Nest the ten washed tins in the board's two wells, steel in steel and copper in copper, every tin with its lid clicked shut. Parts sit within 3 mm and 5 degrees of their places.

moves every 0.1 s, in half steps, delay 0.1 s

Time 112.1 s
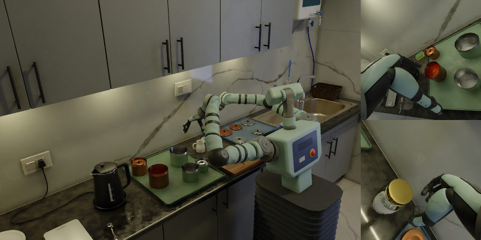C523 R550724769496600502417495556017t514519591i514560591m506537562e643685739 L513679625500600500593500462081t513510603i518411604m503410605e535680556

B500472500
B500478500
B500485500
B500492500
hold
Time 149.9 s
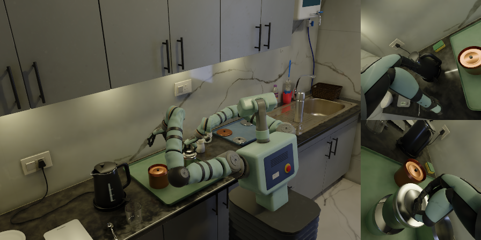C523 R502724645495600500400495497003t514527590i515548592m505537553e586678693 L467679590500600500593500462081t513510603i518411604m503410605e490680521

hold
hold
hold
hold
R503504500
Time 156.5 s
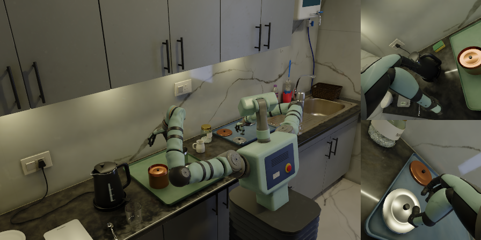C523 R596751758498600504455495589017t514519591i514560591m505536562e673685706 L467679590500600500593500462081t513510603i518411604m503410605e490680521

hold
R500498497
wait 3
R500496497
R499496496
hold
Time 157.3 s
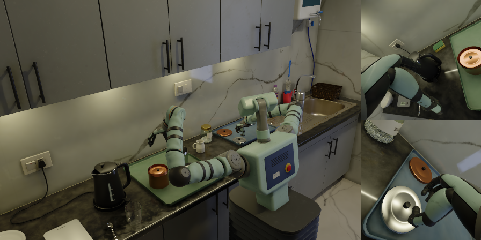C523 R597753759498600504457495590017t514519591i514560591m505536562e673686707 L467679590500600500593500462081t513510603i518411604m503410605e490680521

hold
hold
R500510500t500505500i500495500
R500522500
R500530497
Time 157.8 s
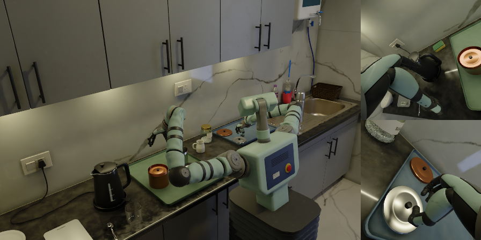C523 R596755759498600504457495590014t514521591i514558591m505536562e672686707 L467679590500600500593500462081t513510603i518411604m503410605e490680521

R500532497i500495500
R500526500t500501500i500495500
R502516499t500502500
R502508499t501503500i501495500
R500504497i501495500
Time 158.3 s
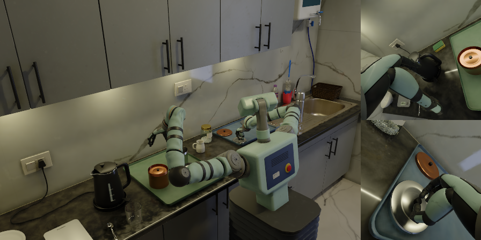C523 R596762759498600504457495590007t514525591i515551592m505536562e671690708 L467679590500600500593500462081t513510603i518411604m503410605e490680521

Rt500503500
R502500499t500501499i500497499
Rt501509495i502491494m500500498
Rt502515491i503486490m500500497
Rt502517490i503484489
Rt502518490i503483489m500500497
R500494497m500500497
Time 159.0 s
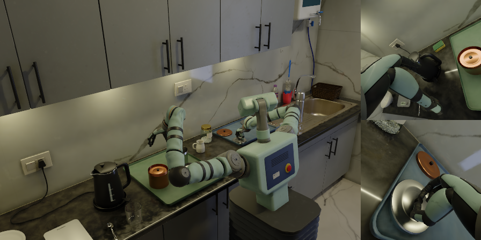C523 R596763759498600504457495590003t515527590i516548591m505536560e670690708 L467679590500600500593500462081t513510603i518411604m503410605e490680521

R500480497
R499462496501496502500i504483488m500500497
R491440484500490500500
R478422472500484500500e503466490
R461424452500480500500t502519489m500500498
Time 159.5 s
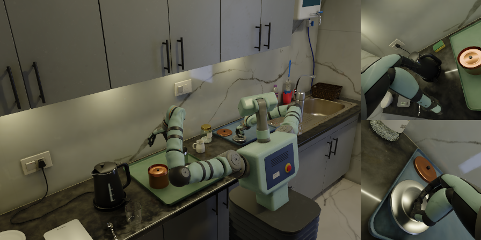C523 R595755757498600505453495588003t515527591i515548592m505536556e672687707 L467679590500600500593500462081t513510603i518411604m503410605e490680521

R447438435500478500500
R437458424500478500500
R434476419500478500500m500501499
R433482418500476500500
R433486418497476500500
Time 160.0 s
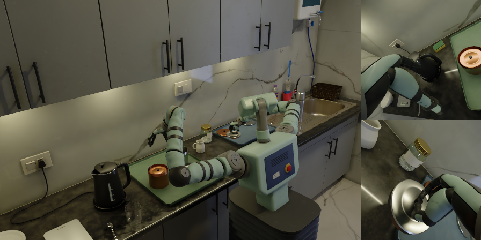C523 R580741739497600505436494577003t514527591i515548592m505537554e669682708 L467679590500600500593500462081t513510603i518411604m503410605e490680521

R433486415498478501500
R433486415498478501500e441492517
R433486418498478501500
R433486418500478500500
R434486417500476500500
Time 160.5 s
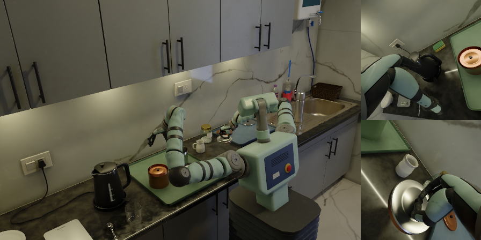C523 R561738716496600504421495561003t514527591i515548592m505537553e654681712 L467679590500600500593500462081t513510603i518411604m503410605e490680521

R434486417498476501500
R435486418498478501500
R434486419500478500500
R433486418501478502500
R435486418500478503500
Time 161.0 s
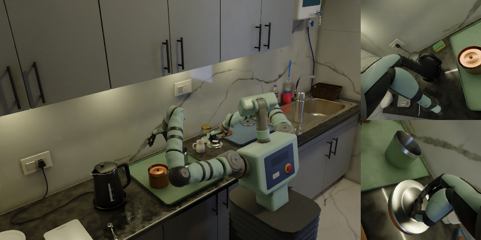C523 R542735693496600503410495543003t514527591i515548592m505537553e632680714 L467679590500600500593500462081t513510603i518411604m503410605e490680521

R435486418498478501500e419492481
R435486418498476501500
R435486418500476503500
R434486419500478503500
R435486421498478501500
